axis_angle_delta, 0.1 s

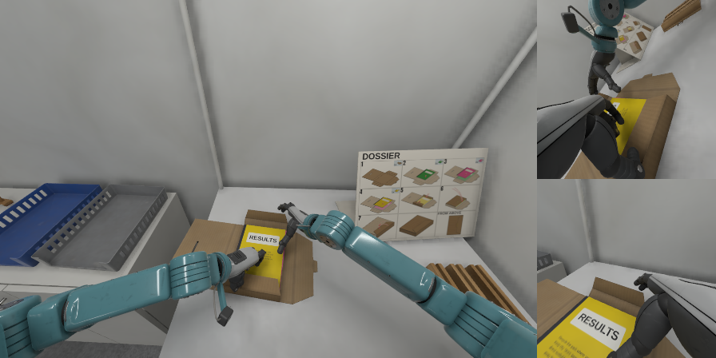R 510 -28 903, 1 61 -80, 100 -6 -4, 96, tips 15 -36 106, 21 130 107, 4 131 108. L 379 54 877, 7 -6 -100, -76 65 -9, 29, tips 16 -16 107, 16 -78 108, 6 -43 74. Base. Camera 138 0 1421, 77 1 -64, 1 -100 0

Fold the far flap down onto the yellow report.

right position: 0.0 0.0 -0.4; rotation: -0.21 -0.68 -0.70 0.2; thumb: 0.0 0.0 0.0; index: 0.0 0.0 0.1; middle: 0.0 -0.1 0.0
left position: -0.2 0.1 -0.4; rotation: -0.44 0.87 -0.22 0.2; gripper: 3.2; thumb: 0.1 0.3 0.0; index: 0.1 0.0 0.0; middle: 0.0 0.0 0.0
base: 0.0 0.0 0.0
